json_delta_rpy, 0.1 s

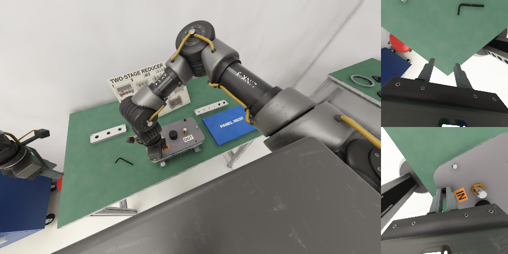R 384 16 108, 0 0 -100, 98 -20 0, 11. L 430 380 192, 0 -1 -100, -85 -53 0, 48. Base. Camera 116 -27 665, 53 -22 -82, -38 -92 0

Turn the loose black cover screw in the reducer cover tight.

{"right": {"rotation": {"roll": 0.0, "pitch": 0.0, "yaw": -12.6}, "grip": 0.00}}
